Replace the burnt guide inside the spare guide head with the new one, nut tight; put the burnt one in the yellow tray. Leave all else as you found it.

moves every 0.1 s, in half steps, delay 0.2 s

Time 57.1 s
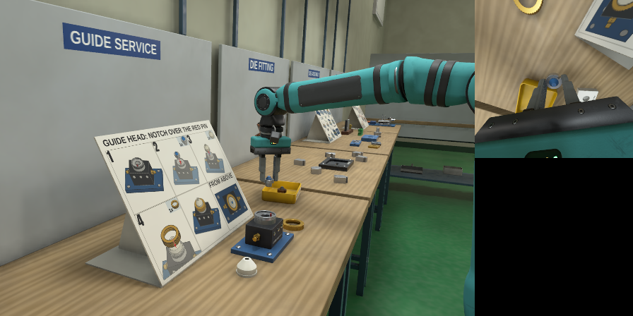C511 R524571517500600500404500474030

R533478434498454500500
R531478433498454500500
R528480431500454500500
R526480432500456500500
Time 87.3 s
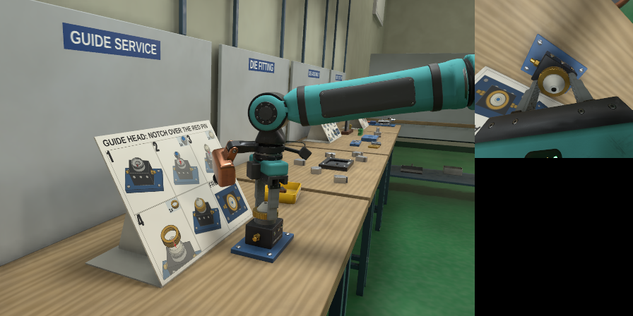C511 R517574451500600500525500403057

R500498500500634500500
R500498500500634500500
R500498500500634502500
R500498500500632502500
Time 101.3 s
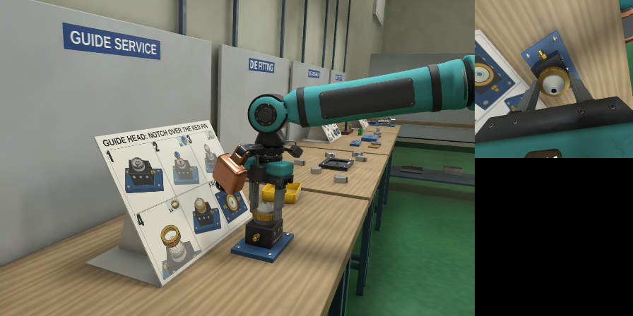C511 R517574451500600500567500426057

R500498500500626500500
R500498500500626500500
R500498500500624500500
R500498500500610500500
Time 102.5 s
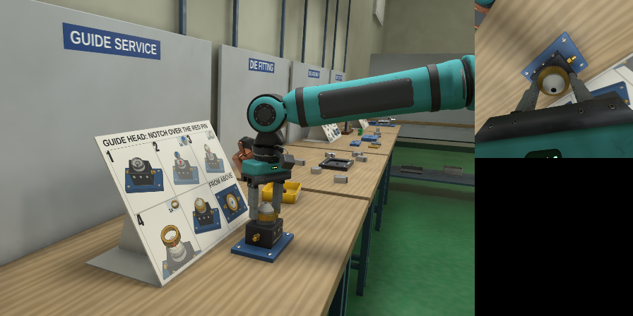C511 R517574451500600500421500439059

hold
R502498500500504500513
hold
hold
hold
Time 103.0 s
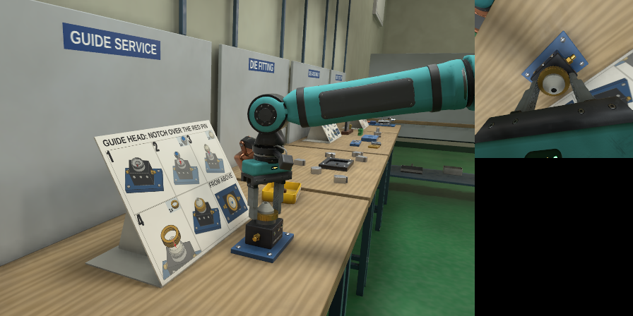C511 R517574451500600500418500443059

R502494500
R502480500
R502464500
R502450500
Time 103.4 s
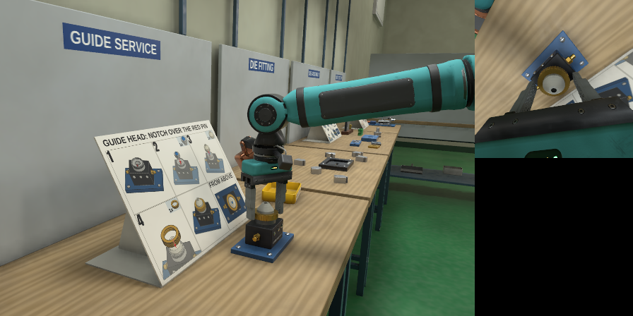C511 R517574451500600500417500445072

R502448500505500503500
R504450499513496509500
R507454496523492517508
R515458494530490521500
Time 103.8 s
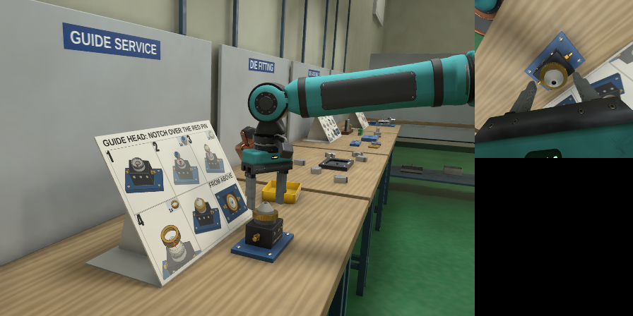C511 R517567451500600501417500445072

R519460495535490524500
R524462496535490526500
R527464493534488529500
R533470492534488529500
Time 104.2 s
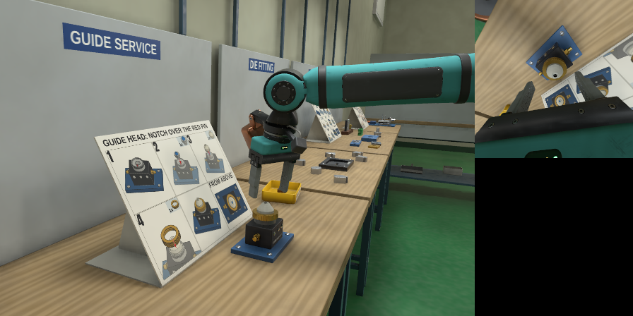C511 R518561450490599514419500441080

R537474491534488529500
R539478490532488529500
R537484491530488528500
R532492490525490525500
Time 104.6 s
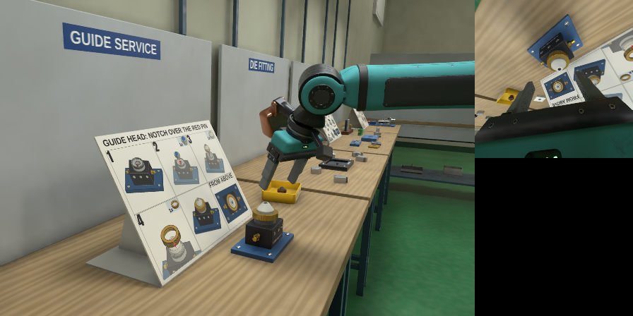C511 R523555449473590533423500436080

R525500492519494520500
R515502494511496512500
hold
R502500500502500501500
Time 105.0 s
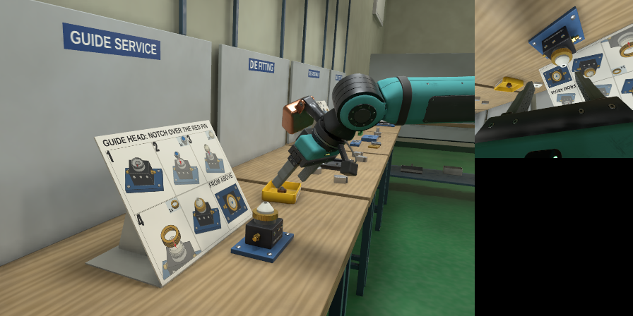C511 R529553448455577546428500431080

hold
hold
hold
hold
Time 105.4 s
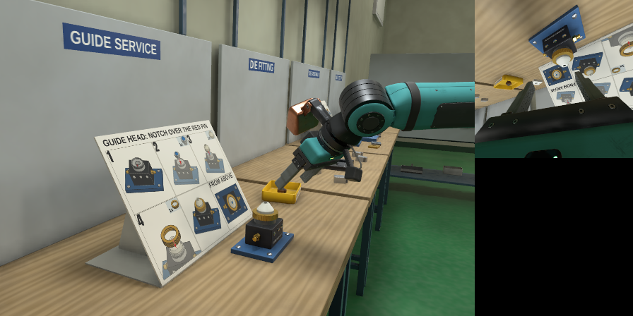C511 R530553448453574548428500430080

hold
hold
hold
hold
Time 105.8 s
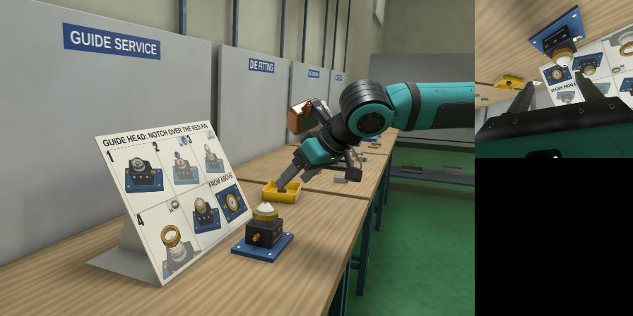C511 R530553448453574548428500430080

hold
hold
hold
hold
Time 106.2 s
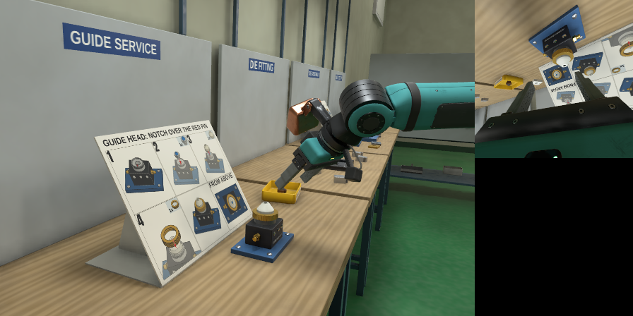C511 R530553448453574548428500430080

done
